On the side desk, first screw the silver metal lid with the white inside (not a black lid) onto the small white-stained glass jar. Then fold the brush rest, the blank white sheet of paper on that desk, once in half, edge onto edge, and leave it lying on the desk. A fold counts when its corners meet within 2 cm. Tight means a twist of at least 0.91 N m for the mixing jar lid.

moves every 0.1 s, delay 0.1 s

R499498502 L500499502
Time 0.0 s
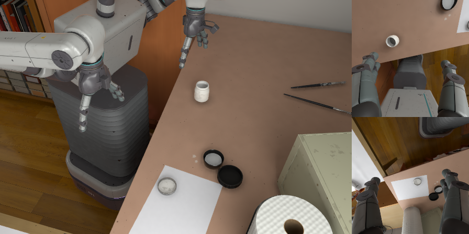C546 R452647402500600500553500585126t500425646i512574647m488574647e360606418 L518651478500600500447500415126t500575645i512426647m488426647e536609569

R501500501499498500500t500506500i500494500m500494500
R504502500497495500500t500512500i500489500m500489500
R511509498495491501500i500489500m500489500
R519517496494486502500t500510499i500490499m500490499
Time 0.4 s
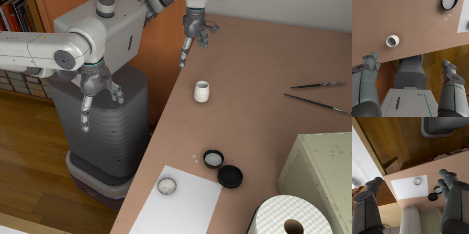C546 R453648401500600498549502587115t500433646i512565647m488565647e360606417 L518651478500600500447500415126t500575645i512426647m488426647e537609569

R526526494494483503500t500507500i500489500m500489500
R532531492494480503500t500506500i500489500m500489500
R534534490496479503500t500505500i500495500m500495500
R535535490498478502500t500506500i500496500m500496500 L499498501
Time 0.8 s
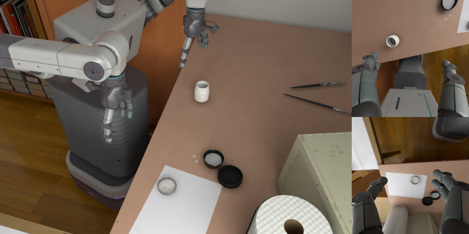C546 R464660398497599489525511596094t500442646i512553647m488553647e370602414 L519651478500600500447500415126t500575645i512426647m488426647e537609569

R535536490499478502500t500507500i500497500m500497500
R534536490500478501500t500505501i500492500m500492500
R534538489502478501500t500498500i500498500m500498500
R533538489504478501500t500501500
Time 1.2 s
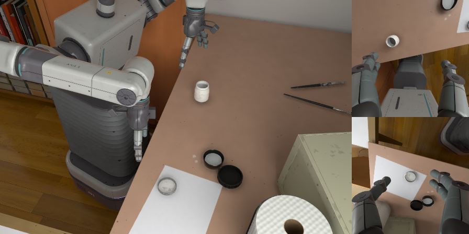C546 R479676393497599488494512599082t500449646i512548647m488548647e385602409 L518651478500600500447500415126t500575645i512426647m488426647e536609569

R532538490505478500500t500511499i500492500m500492500
R529537491505479499500t500502500i500501500m500501500
R525536492506481499500
R520533494506483499500t500496500
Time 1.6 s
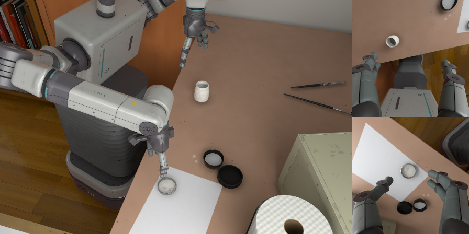C546 R492692389498600495464504593075t500453646i512545647m488545647e400608402 L518651478500600500447500415126t500575645i512426647m488426647e536609569

R514527496504488498500
R507519498502493498500
R502510500
R500503501
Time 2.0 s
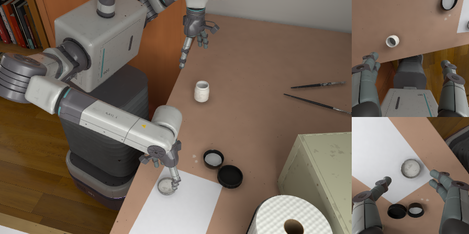C546 R497703387500600500450500587081t500450646i512549647m488549647e407614398 L518651478500600500447500415126t500575645i512426647m488426647e536609569

hold
hold
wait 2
R499497502
R499496503
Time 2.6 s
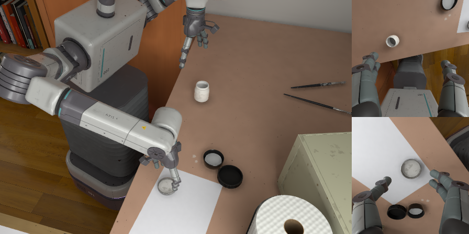C546 R498704387500600500450500587081t500450646i512549647m488549647e407615398 L518651478500600500447500415126t500575645i512426647m488426647e536609569

hold
hold
hold
R499502501
R499507501
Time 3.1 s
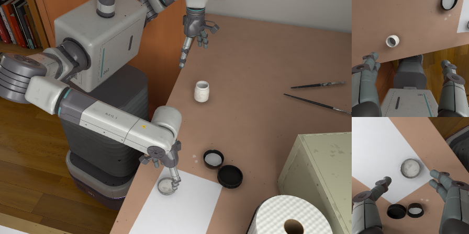C546 R497703387500600500450500587081t500450646i512549647m488549647e407615398 L518651478500600500447500415126t500575645i512426647m488426647e536609569

R499516502e507508496
R499522502e510511495
R499525502500500501500e511511495
R499523502
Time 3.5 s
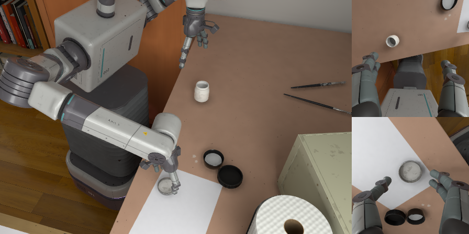C546 R497711388500600500450500587081t500450646i512549647m488549647e408617397 L518651478500600500447500415126t500575645i512426647m488426647e536609569

R499517502
R499512502
R500506501
R500505501
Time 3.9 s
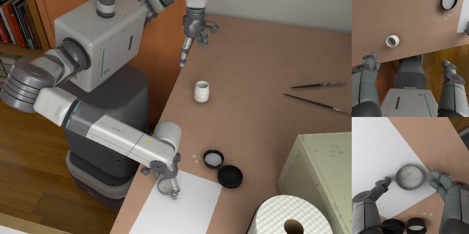C546 R497719388499600500450500587081t500450646i512549647m488549647e411620396 L518651478500600500447500415126t500575645i512426647m488426647e536609569

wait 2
R499501501499500500500
hold
Rt500504500i500498500m500497500
R499499502t500506500i500495500m500495500
